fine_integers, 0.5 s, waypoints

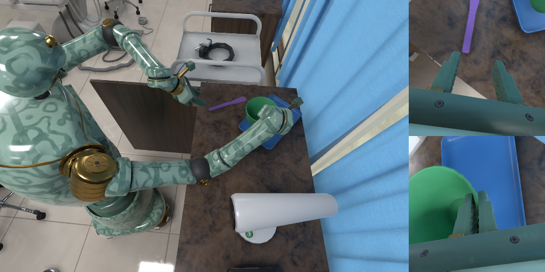R 691 -385 1012, 59 25 -76, 20 -97 -17, 6. L 528 -138 1029, 61 -22 -76, -32 -95 1, 46. Camera 198 -563 1653, 32 39 -86, 77 -64 0
69142,-38548,101240,-27491,-1946,-9509,641,52836,-13844,102864,28028,-4595,10288,4593

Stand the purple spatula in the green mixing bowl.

68831,-39276,101164,-27471,-2182,-9411,0,53535,-13556,102297,28151,-4328,10439,4593
